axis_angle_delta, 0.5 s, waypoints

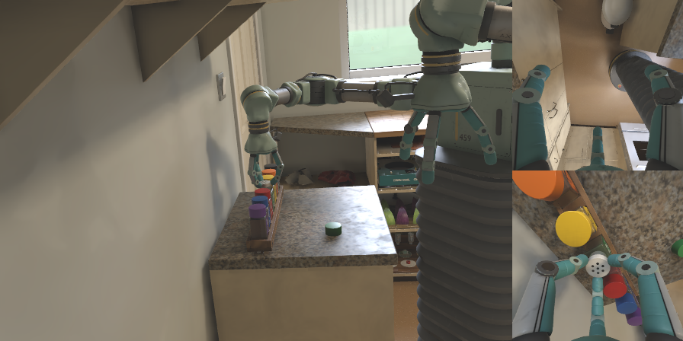R 475 -450 121, 0 0 -100, 8 100 0, 35, tips 0 -25 147, 22 13 146, -22 13 146. L 483 223 317, 0 0 -100, 0 -100 0, 142, tips 0 82 147, 71 -41 147, -71 -41 147. Base. Camera 1115 804 568, -42 -86 -28, -88 46 -10

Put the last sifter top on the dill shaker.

right position: 0.0 0.0 -0.7; rotation: -0.36 0.69 0.62 0.6; gripper: 3.6; thumb: 0.0 -0.1 0.0; index: 0.1 0.1 0.0; middle: -0.1 0.1 0.0
left position: 0.0 0.0 0.0; rotation: -0.66 -0.75 -0.06 0.1
base: 0.0 0.0 0.0
